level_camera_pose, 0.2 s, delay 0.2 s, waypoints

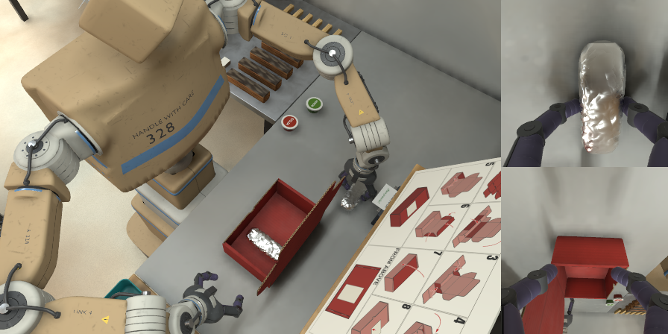R -63 924 176, 35 83 44, -78 0 63, 60, tips 0 -39 146, 0 38 146. L 299 1052 493, 0 100 0, 79 0 -62, 41, tips 0 47 146, 0 -10 146. Base. Camera 1070, 0 88 48, 100 1 0
R484731294535583544422500563060t500500500i500500500 L575763373500600500579500438041t500500500i500500500 B500500500

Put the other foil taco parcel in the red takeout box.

R484731294535583544422500563061 L569753376500600500579500438026t500489499i500516493
